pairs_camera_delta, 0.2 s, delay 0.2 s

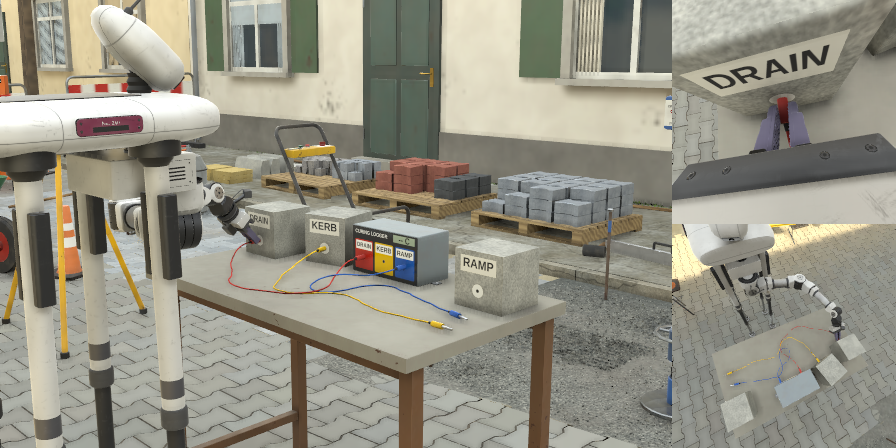R -259 47 2662, 51 61 61, 68 15 -72, 13. Base. Camera 1440, -1 -98 -20

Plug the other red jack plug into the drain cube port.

position x=-1 y=-1 z=-1 grip=+21 | base forward=+0 left=+0 turn_left=+0.0
